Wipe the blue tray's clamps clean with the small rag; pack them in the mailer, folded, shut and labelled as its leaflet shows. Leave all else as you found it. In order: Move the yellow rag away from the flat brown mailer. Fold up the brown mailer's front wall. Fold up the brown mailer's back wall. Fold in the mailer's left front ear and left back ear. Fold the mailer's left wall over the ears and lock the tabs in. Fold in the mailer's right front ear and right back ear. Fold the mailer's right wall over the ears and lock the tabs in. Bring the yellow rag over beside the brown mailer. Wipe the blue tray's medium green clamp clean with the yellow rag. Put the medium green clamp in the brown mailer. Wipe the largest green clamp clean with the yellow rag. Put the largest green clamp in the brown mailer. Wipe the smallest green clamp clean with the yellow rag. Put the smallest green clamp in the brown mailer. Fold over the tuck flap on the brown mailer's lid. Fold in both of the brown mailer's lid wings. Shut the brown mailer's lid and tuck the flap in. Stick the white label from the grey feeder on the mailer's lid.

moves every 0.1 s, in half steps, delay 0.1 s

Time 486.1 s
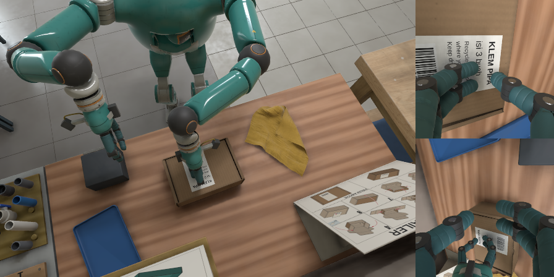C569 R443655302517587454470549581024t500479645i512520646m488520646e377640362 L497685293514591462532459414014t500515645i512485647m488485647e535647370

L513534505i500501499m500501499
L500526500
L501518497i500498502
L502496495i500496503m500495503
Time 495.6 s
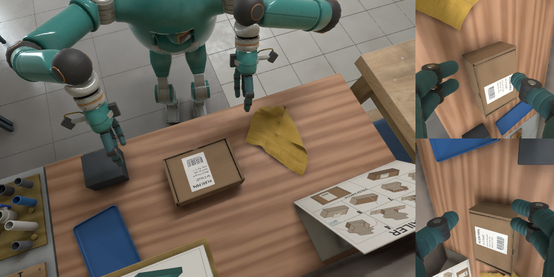C569 R443655302517587454470549581059t500461645i512538646m488537646e377640362 L528654343507586450511449414059t500539646i512463647m488462647e585635402

done
